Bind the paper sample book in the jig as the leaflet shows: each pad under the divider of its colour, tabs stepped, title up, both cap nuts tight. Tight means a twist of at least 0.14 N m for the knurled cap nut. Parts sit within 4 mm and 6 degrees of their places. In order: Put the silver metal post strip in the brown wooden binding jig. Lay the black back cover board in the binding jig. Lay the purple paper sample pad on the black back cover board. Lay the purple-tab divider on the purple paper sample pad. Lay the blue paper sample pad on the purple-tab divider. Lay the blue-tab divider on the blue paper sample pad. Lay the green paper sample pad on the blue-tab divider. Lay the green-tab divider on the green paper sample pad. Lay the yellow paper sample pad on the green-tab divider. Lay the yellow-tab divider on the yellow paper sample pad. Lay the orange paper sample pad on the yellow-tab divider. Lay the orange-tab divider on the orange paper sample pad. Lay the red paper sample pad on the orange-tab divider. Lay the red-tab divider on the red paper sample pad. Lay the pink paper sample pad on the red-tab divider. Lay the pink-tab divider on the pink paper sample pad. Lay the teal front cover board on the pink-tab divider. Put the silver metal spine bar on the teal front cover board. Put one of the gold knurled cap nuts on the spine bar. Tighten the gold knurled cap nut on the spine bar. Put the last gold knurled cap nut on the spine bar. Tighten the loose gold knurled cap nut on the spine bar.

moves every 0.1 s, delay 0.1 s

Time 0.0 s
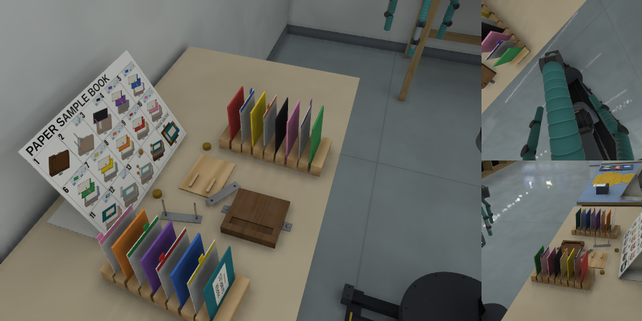C546 R603623470500600499534501594128e639583438

hold
B504500503
B515500509
B529500517
B542500526
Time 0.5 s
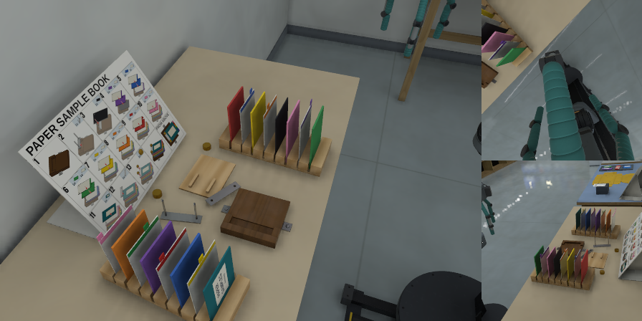C546 R599623469499600500533501594128e637583438

B552499532
B559497536
B560496537
B558494536
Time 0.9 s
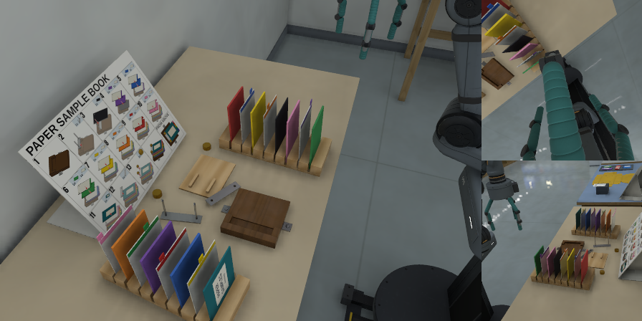C546 R569623468500600499523501597128e613583440

B552493532
B542494526
B529495519
B513497511
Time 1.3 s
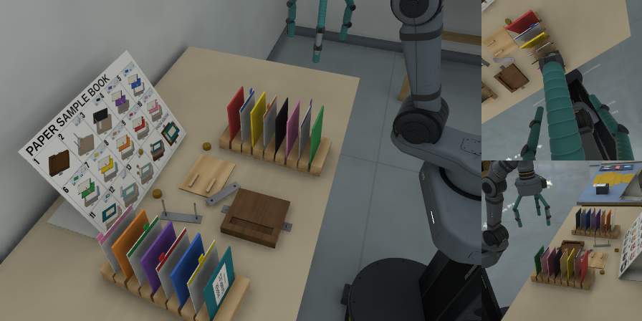C546 R543624466500600499514501599128e587583442

hold
hold
hold
hold
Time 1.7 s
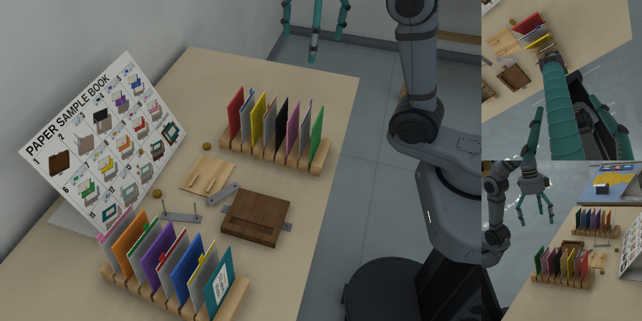C546 R542623465500600499513501599128e583583442

hold
hold
hold
hold
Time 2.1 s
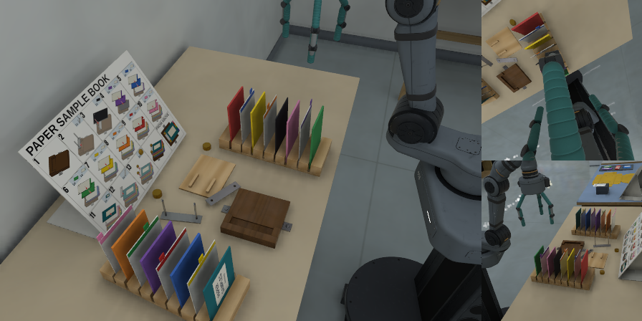C546 R541623465500600499513501599128e583583442

hold
hold
Re503495497
R500501500e505491495
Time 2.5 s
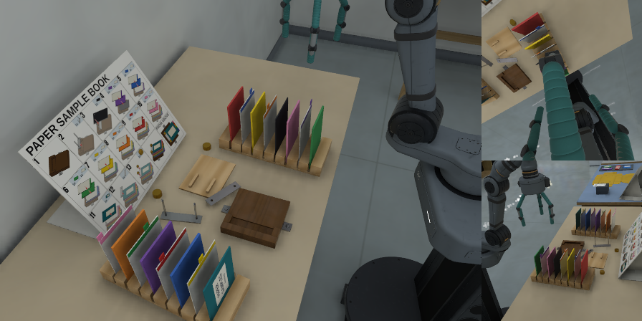C546 R541623465500600499513501599128e583583442

Re506488495
Re506486494
Re507484493
Re507482493
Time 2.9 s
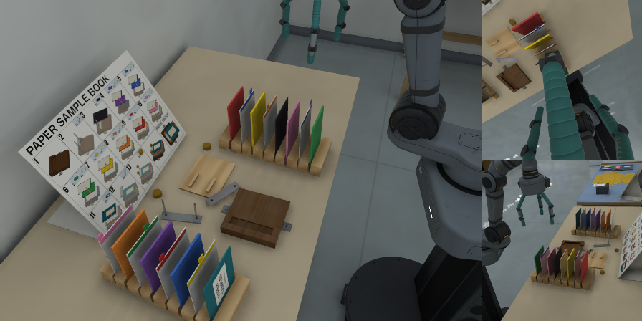C546 R541624465500600499513501599128e586578440

Re507480493
Re507479493
Re506478494
Re506478494
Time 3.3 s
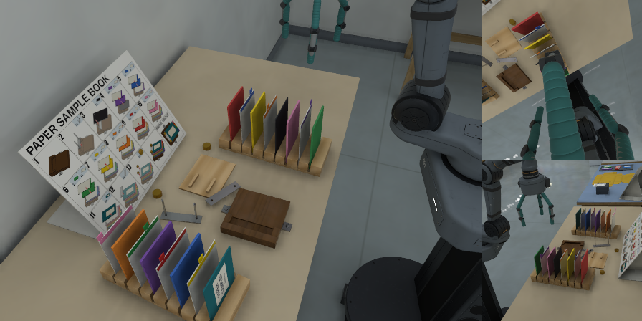C546 R541624465500600499513501599128e588570437

R500500500e505478495
Re504478496
Re503478496
R500499500e502478496
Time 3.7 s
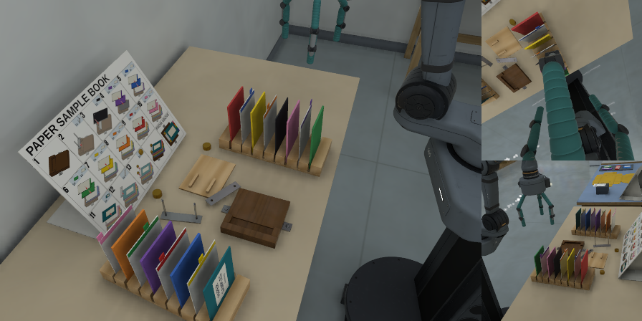C546 R541624465500600499513501599128e590560435

Re502478497
Re501478498
Re501479498
Re500482498
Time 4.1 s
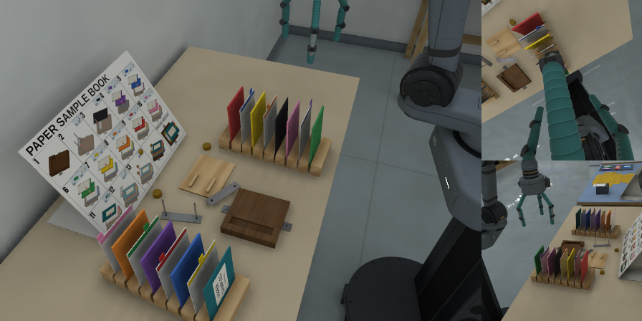C546 R541624465500600499513501599128e590551434

R500499500e500485499
Re500487499
Re500489499
hold
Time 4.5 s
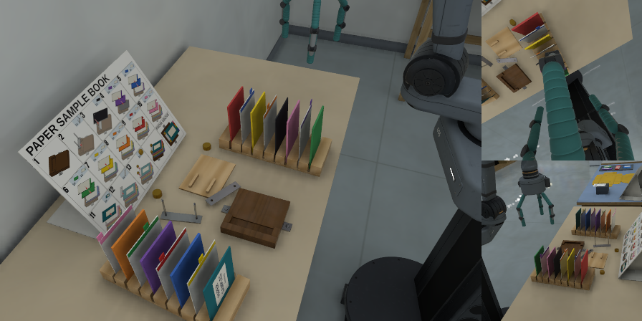C546 R541624465500600499513501599128e590544433

R500499500e500495500
hold
hold
hold
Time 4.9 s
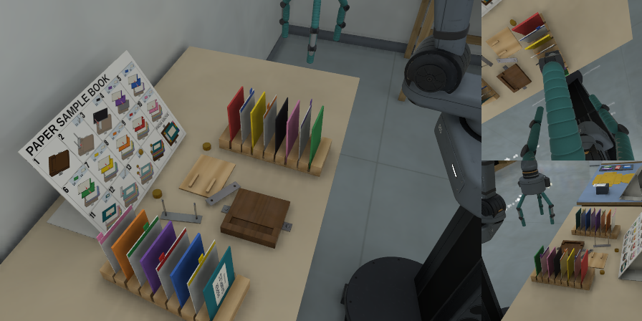C546 R541624465500600499513501599128e590542433

hold
R495503495500502500460
R488508489500506500460
R478516480500511500460
R470522472500515501460
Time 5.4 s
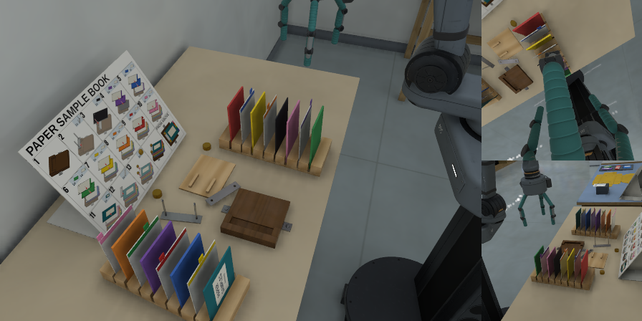C546 R539625463500600499517501598125e588542433

R464526467500517501460
R462528464500518501460
R461528463500519501460
R461528463501520501460
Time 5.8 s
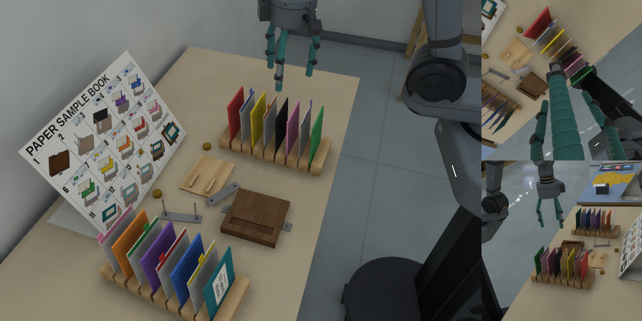C546 R525636449500600499541501591091e576544428

R461528463501520501460
R460529463500519501460
R460529463500519502464
R460529464500519502500
